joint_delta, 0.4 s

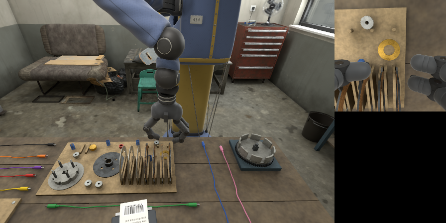R joints 109 33 -129 109 -59 6 74, 726 -200 100, 0 0 -100, 4 100 0, 48, tips 0 -36 159, 15 35 160, -15 35 160. Torso joints 732. Base. Camera 1228 -190 579, -82 -1 -57, -2 100 1

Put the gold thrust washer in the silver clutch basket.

R445509516479502459478501t500500500i500500500m500500500
